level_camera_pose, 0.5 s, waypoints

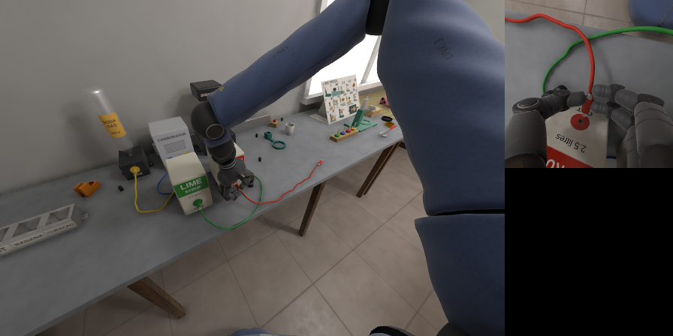R -54 520 469, 15 97 22, -74 25 -62, 7, tips 0 -16 158, 15 14 160, -15 14 161. Base. Head -5 40. Camera 567, 0 65 76, 100 0 0
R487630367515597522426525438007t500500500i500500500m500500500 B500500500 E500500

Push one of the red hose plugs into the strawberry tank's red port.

R486630369515596522425526439000t500505497i500496498m500494497
